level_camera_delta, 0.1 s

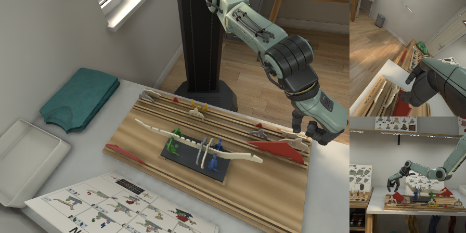R 313 506 236, 0 100 -9, 85 -4 -53, 13, tips 20 33 148, 20 79 150, 8 52 90, -13 48 80. Base. Camera 656, -12 84 53, 99 14 0

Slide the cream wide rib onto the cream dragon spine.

R505519501500495499500t500500500i500500500m500500500r500500500 B500500500
